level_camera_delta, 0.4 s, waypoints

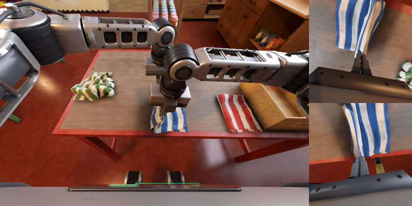R 30 355 212, -13 99 1, 99 13 2, 3. L 24 356 350, 1 100 0, -100 1 -2, 4. Base. Head 0 54. Camera 1258, 0 81 58, 100 0 0

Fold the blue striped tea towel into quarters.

R539525500500501507501 L539525500500501502500 B500500500 E500499
